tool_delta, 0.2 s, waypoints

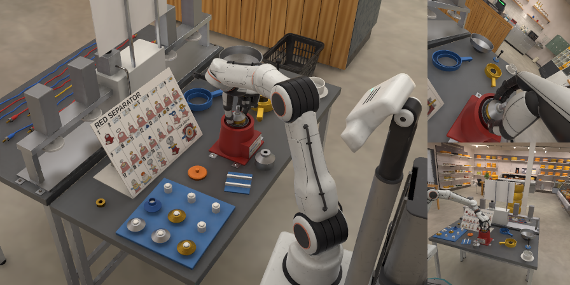R 84 1166 1527, 1 100 0, 57 -1 82, 53, tips 21 28 177, 34 101 178, 9 103 177, -14 60 82, -31 59 74. Base. Camera 2086, 0 65 76, 100 0 0

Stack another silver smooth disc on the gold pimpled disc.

R500500505500500500485t501507499i500496499m500497499r500500500l500500500 B500500500
